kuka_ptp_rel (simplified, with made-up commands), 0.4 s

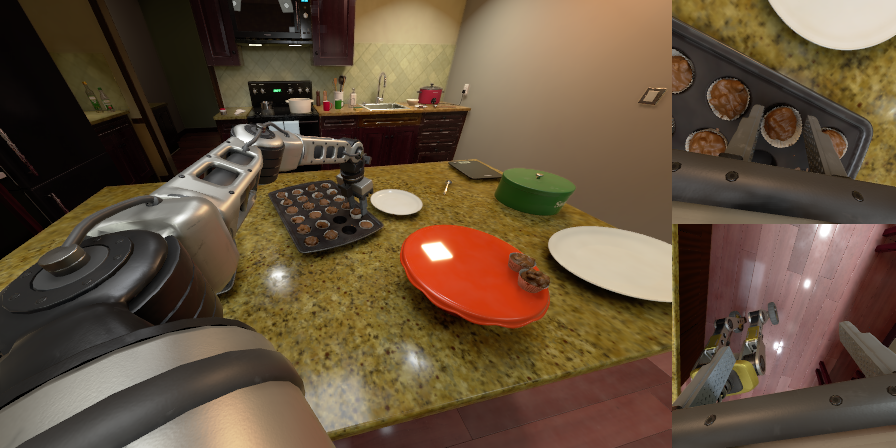R joints 10 136 15 98 140 -104 17, 300 -355 396, 0 0 -100, 0 -100 0, 110. L joints 95 53 -115 48 -72 62 -7, 571 505 49, 25 1 -97, 1 -100 0, 43. Torso joints 465. Base. Head 49 35. Camera 98 67 441, 53 62 -58, 76 -65 0

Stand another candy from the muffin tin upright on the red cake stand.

R: PTP_REL {A1 -0.09, A2 0.00, A3 0.00, A4 -0.03, A5 -0.02, A6 0.04, A7 -0.02}
L: PTP_REL {A1 9.08, A2 -0.22, A3 -0.61, A4 8.71, A5 -4.50, A6 6.17, A7 12.07}
L: GRIP(40.3)
